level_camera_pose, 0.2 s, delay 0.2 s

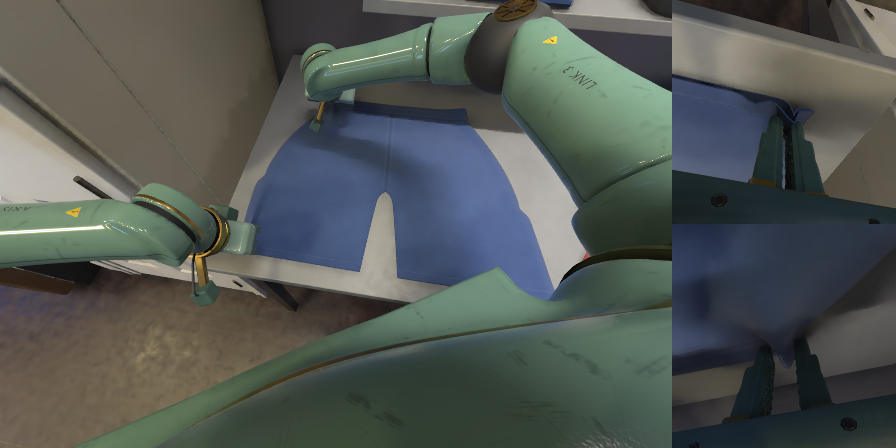R -2 431 594, 10 74 66, -99 -1 16, 19. L -176 432 187, 6 94 33, -99 1 16, 5. Base. Head -21 63. Camera 450, 0 89 45, 100 0 0
R500608398510574566401499516019 L456608297506594533401501516005 B500500500 E500500

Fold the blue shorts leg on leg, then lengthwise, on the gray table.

R501609398510574566401500516009 L456608297506594533401501516000 E501500
